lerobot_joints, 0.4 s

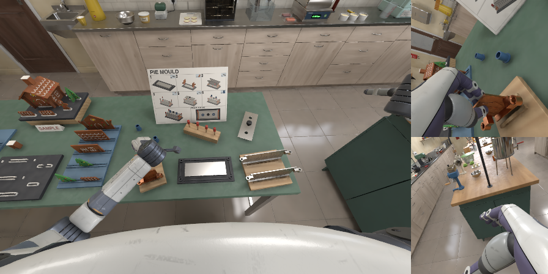R joints 19 112 -25 136 -138 88 -3, 430 -533 439, 76 -26 -60, -34 -94 -3, 96, tips 15 -12 123, 21 106 124, 4 106 125, -13 107 122, -28 104 102. L joints 12 28 -39 110 -18 -94 47, 483 260 94, -4 42 -90, -96 -28 -9, 0, tips 15 -39 124, 23 -53 126, 6 -53 125, -10 -40 63, -21 -39 57. Torso joints 884. Base. Head -3 55. Camera 123 -3 725, 57 -3 -82, -5 -100 0
{"right_j1.pos": 18.8, "right_j2.pos": 111.6, "right_j3.pos": -25.4, "right_j4.pos": 135.7, "right_j5.pos": -138.3, "right_j6.pos": 87.9, "right_j7.pos": -3.0, "right_grip.pos": 100, "right_thumb_x.pos": 14.9, "right_thumb_y.pos": -12.0, "right_thumb_z.pos": 123.1, "right_index_x.pos": 21.1, "right_index_y.pos": 105.6, "right_index_z.pos": 124.2, "right_middle_x.pos": 3.9, "right_middle_y.pos": 106.3, "right_middle_z.pos": 125.3, "right_ring_x.pos": -12.6, "right_ring_y.pos": 106.7, "right_ring_z.pos": 121.6, "right_little_x.pos": -28.1, "right_little_y.pos": 104.4, "right_little_z.pos": 102.2, "left_j1.pos": 12.1, "left_j2.pos": 28.1, "left_j3.pos": -39.1, "left_j4.pos": 109.9, "left_j5.pos": -18.4, "left_j6.pos": -94.3, "left_j7.pos": 46.6, "left_grip.pos": 0, "left_thumb_x.pos": 14.8, "left_thumb_y.pos": -39.0, "left_thumb_z.pos": 123.9, "left_index_x.pos": 23.0, "left_index_y.pos": -52.7, "left_index_z.pos": 125.6, "left_middle_x.pos": 5.9, "left_middle_y.pos": -53.2, "left_middle_z.pos": 124.6, "left_ring_x.pos": -9.6, "left_ring_y.pos": -39.7, "left_ring_z.pos": 62.9, "left_little_x.pos": -21.1, "left_little_y.pos": -39.1, "left_little_z.pos": 56.6, "t1.pos": 884.3, "forward.pos": 0.0, "left.pos": 0.0, "turn_left.pos": 0.0, "pan.pos": -2.9, "tilt.pos": 55.1}

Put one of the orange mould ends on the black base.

{"right_j1.pos": 18.8, "right_j2.pos": 111.6, "right_j3.pos": -25.3, "right_j4.pos": 135.7, "right_j5.pos": -138.3, "right_j6.pos": 88.0, "right_j7.pos": -3.0, "right_grip.pos": 100, "right_thumb_x.pos": 14.9, "right_thumb_y.pos": -12.0, "right_thumb_z.pos": 123.1, "right_index_x.pos": 21.1, "right_index_y.pos": 105.6, "right_index_z.pos": 124.3, "right_middle_x.pos": 3.9, "right_middle_y.pos": 106.3, "right_middle_z.pos": 125.3, "right_ring_x.pos": -12.6, "right_ring_y.pos": 106.7, "right_ring_z.pos": 121.6, "right_little_x.pos": -28.1, "right_little_y.pos": 104.3, "right_little_z.pos": 102.2, "left_j1.pos": 11.1, "left_j2.pos": 31.7, "left_j3.pos": -42.2, "left_j4.pos": 116.9, "left_j5.pos": -15.4, "left_j6.pos": -89.1, "left_j7.pos": 39.8, "left_grip.pos": 0, "left_thumb_x.pos": 16.9, "left_thumb_y.pos": -56.6, "left_thumb_z.pos": 116.9, "left_index_x.pos": 21.3, "left_index_y.pos": -41.4, "left_index_z.pos": 121.4, "left_middle_x.pos": 5.4, "left_middle_y.pos": -44.4, "left_middle_z.pos": 120.7, "left_ring_x.pos": -9.5, "left_ring_y.pos": -39.8, "left_ring_z.pos": 58.5, "left_little_x.pos": -20.3, "left_little_y.pos": -39.9, "left_little_z.pos": 53.9, "t1.pos": 884.4, "forward.pos": 0.0, "left.pos": 0.1, "turn_left.pos": 0.0, "pan.pos": -3.0, "tilt.pos": 55.0}
